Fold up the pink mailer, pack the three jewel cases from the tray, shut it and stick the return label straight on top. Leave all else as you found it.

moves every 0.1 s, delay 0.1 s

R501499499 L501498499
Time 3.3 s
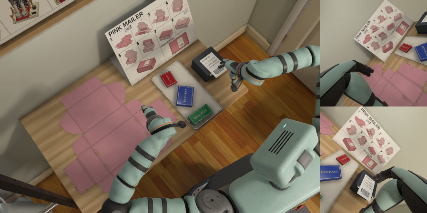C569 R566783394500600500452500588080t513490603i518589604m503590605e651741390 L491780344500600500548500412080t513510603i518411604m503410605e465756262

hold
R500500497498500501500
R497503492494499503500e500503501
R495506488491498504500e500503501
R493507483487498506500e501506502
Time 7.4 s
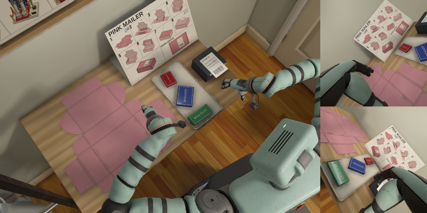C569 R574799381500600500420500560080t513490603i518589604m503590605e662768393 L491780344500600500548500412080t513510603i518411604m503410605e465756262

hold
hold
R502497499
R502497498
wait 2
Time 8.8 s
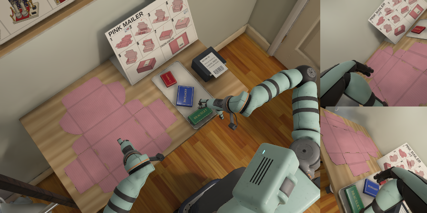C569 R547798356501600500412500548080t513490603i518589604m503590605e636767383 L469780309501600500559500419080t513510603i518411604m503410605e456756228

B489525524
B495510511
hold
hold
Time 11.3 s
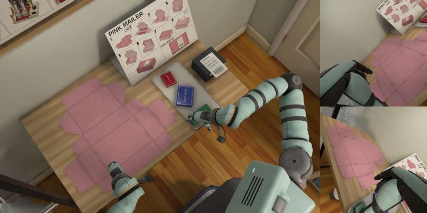C569 R537798347500600500410500543065t513490603i514589604m504545586e621768376 L463780294500600500564500423060t513510603i513411604m505464563e453756209

hold
hold
Rm500500498
R492501505500503500500t500504501i500495501 L492504503t500496501i500505501
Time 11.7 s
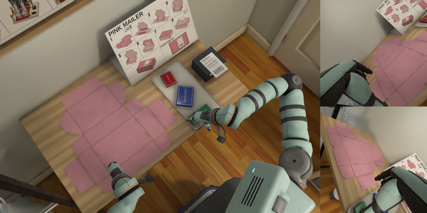C569 R537798347500600500410500543060t513490603i513588604m505536563e621768376 L463780294500600500564500423060t513510603i513411604m505464563e453756209

R476505514499507499500 L475515509499500499500
R464509520498510498500t500505501i500495501 L463523514498500498500t500495501
R461510523498511498500t500505501 L459526516498500498500t500496501i500504501
R461509523499511498500t500513502i500493501m500500498 L460526515498501499500t500491502i500509502m500500498
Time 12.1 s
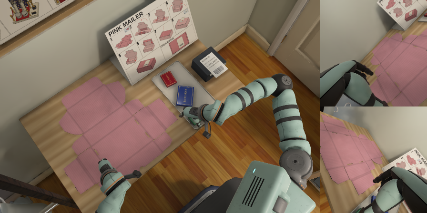C569 R525801354503600497415504553051t513494604i513580607m505537562e612770376 L451787299503600498564496423053t513506604i513416605m505464563e452761211

R463509522499511498500t500502500i500503499m499500500 L462524514498501500500t500498500i500503500m500500499
R464509522499511499500t500508501i500497500m500500499 L462523514498500500500t500495501i500505501m500500499
R464509522499511499500t500496499i499509498m500500501 L462524515498500499500t500492501i500508501m500500498
R463510522499511499500t500501500i500505499 L462525516498500499500t500502499i500497499m500500501
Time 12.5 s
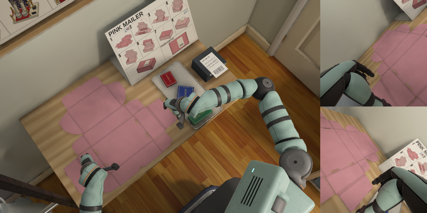C569 R508806364506600493425509566040t513502606i513574608m505537561e596772373 L433799306506600494563491423044t513500606i513423606m505464561e450770217

R463511523500511499500t500509500i500496500m500500498 L462526516499500500500
R467515521500509499500t500520500i500484501 L466528515499500500500
R474523519500506500500t500495499i500506498m500500501 L473532514499500500500
R481532517501504501500t500496500i500509499m500500501 L481537514
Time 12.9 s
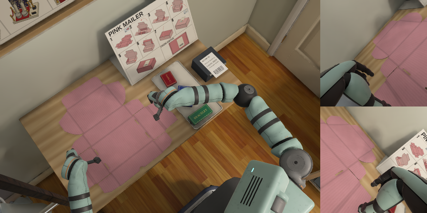C569 R492813373509599490436513576025t513512606i513565608m505537560e580774367 L417812313509599491562487423048t513502605i513419605m505464562e450778228

R487540515t500501500i500504500m500500498 L487542514
R492534510t500511500i500493500 L492533510
R498515504 L498514504
R501502500t500505500i500496500m500500497
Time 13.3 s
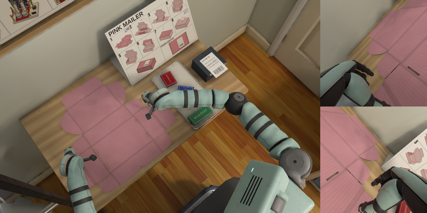C569 R486828379508599490438513577027t513513606i513568608m505537559e573782362 L411828318508599490562487423049t513503604i513419605m505464562e452787236

Rt500483499i500516497m500500504 L502497499500500501500
Rt500487499i500513498m500500504
Rt500495500i500504500m500500502
Rt500493499i500505499m500500502
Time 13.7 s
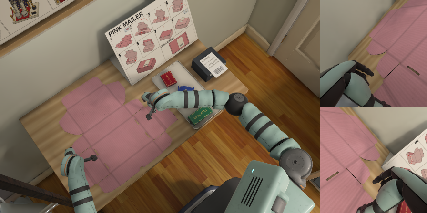C569 R487828379508599491438512577041t513503605i513578606m505536561e573782362 L411828318507599490562488423049t513503604i513419605m505464562e452787236

R502498500m500500501
Rt500493499 L502496499
hold
hold
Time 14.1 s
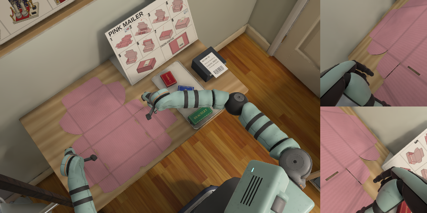C569 R487828379507599491438512577048t513498605i513581606m505536562e574782362 L411828318507599490562488423049t513503604i513419605m505464562e452787236

L502498500
hold
R501500499 L502500499
R501509498 L502510499
R501519497499500500500 L501520498
R502520498 L501521498
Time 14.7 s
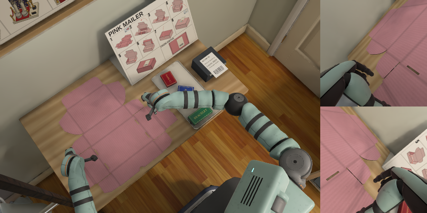C569 R486830379508599491438512577049t513497604i513582606m505536562e573783361 L411830318507599490562488423049t513503604i513419605m505464562e452788236

R503515498 L503516498
R508508492 L508508493
R514501485500501500500 L513501487500501500500
R518501482500502500500 L515500485i500502501
